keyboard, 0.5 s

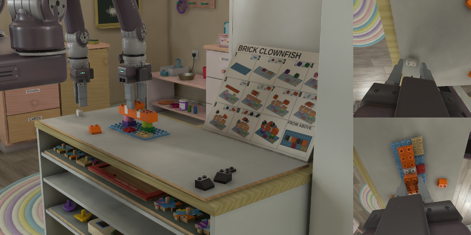R -130 377 1619, 0 100 0, -76 0 -65, 31. L -335 412 1817, 0 100 0, 39 0 -92, 46. Base. Camera 472, 0 25 97, 100 1 0

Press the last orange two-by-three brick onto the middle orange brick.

R> f4 x30
